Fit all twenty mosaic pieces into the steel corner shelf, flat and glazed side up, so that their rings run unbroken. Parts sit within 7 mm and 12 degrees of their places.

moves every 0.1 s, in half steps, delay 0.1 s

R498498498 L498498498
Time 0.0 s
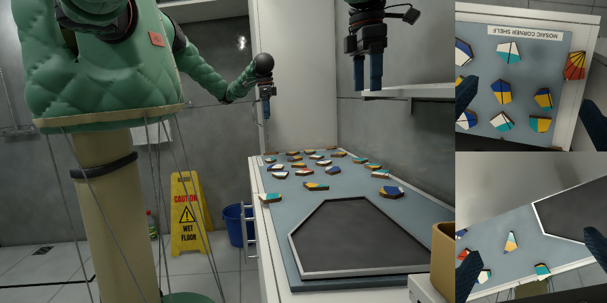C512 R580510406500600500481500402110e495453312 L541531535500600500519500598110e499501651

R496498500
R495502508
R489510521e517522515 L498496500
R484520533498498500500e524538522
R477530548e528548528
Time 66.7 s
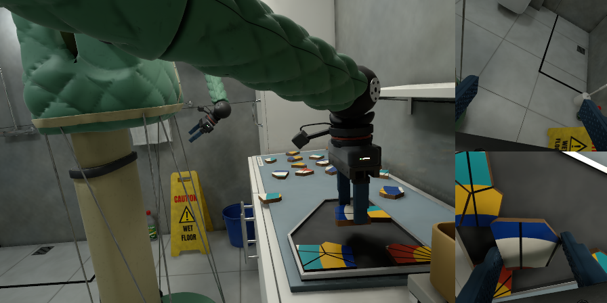C512 R551563359500600500507500600064e451468295 L448551590417555502489480597110e471432676

R503528430
R500532472
R500520494
R498504502
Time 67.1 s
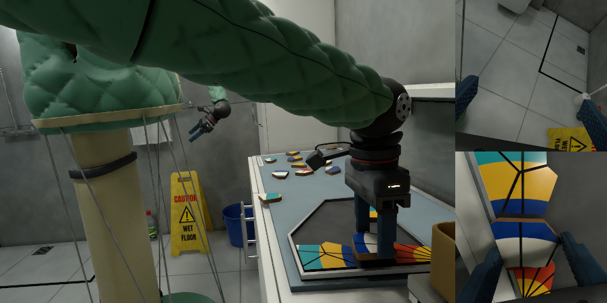C512 R552569346500600500505500600064e447467294 L448551590417555502489480597110e471433676

hold
hold
hold
hold
hold
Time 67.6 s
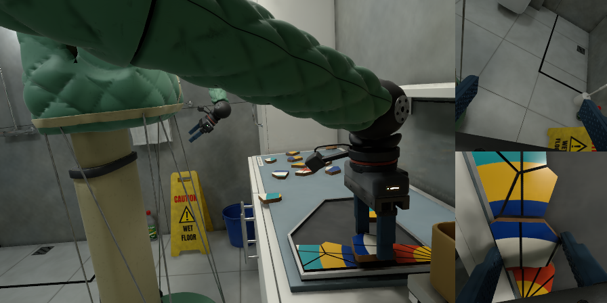C512 R552569347500600500505500600064e447468294 L448551590417555502489480597110e471433676

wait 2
R500504502
R500510502
R498514500e518502505
R498512500e516502505
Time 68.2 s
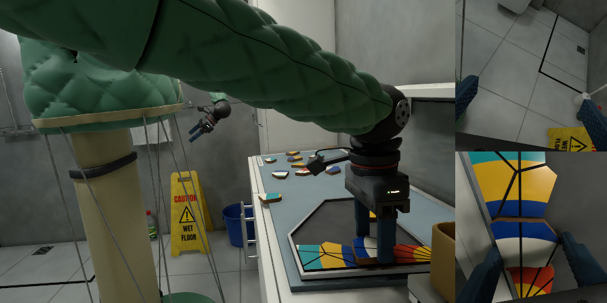C512 R552571347500600500505500600064e447468295 L448551590417555502489480597110e471433676

R498508500
R498506500
hold
hold
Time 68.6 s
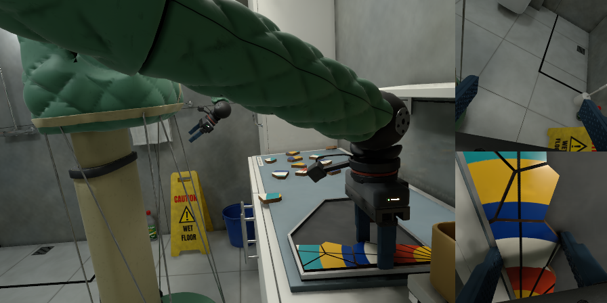C512 R553574347500600500505500600064e448468295 L448551590417555502489480597110e471433676

hold
R498498500500500500510
R498498500500500500505
hold
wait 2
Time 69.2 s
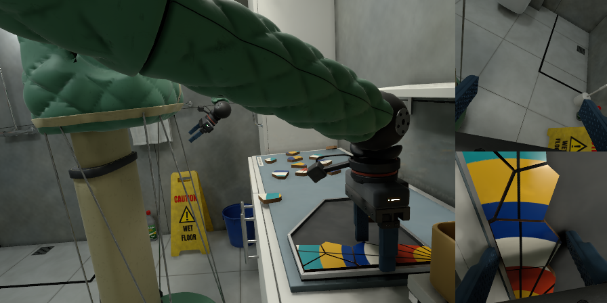C512 R552574347500600500505500600069e449469295 L448551590417555502489480597110e471433676

hold
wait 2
R498480500500498500500
R501464508498494500500
R513458543496480496500
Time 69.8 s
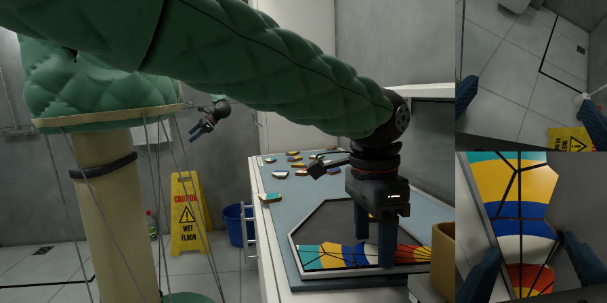C512 R553571347500600500504500600069e448468295 L448551590417555502489480597110e471433676

R530462584495462492500
R541476611491444491500
R546490625487434489500e594524534
R545496627485428491500e601522539
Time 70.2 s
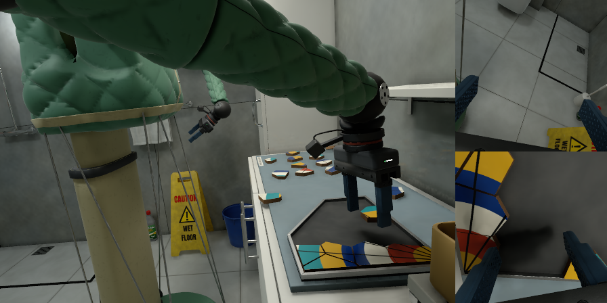C512 R559565366506600496472506596069e456470297 L448551590417555502489480597110e471433676

R544496623483424491500e601522545
R540496614481426491500e598520550
R540496612479426491500e602516555
R541496605478426493500e602510559
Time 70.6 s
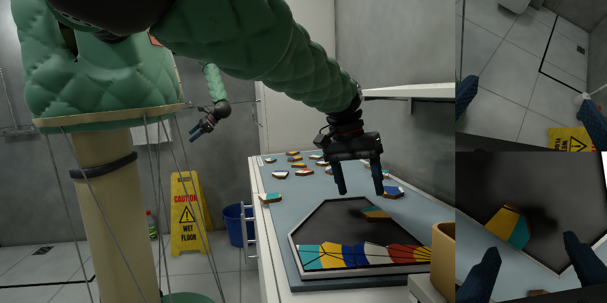C512 R569565392517598489427520565069e477474306 L449551590417555502489480597110e471432676

R547496601476428496500e605504565
R551496601474426496500e607498573
R557496598472426498500e608492581
R563494596468428498500e608488589
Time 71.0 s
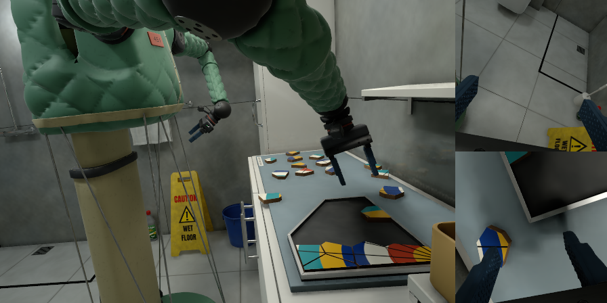C512 R580565414528595483406530513069e498474319 L448551590417555502489480597110e471432676

R566494594468430500500e607480595
R568496594466432500500e605476605
R575494597464432500500
R575494603462436503500
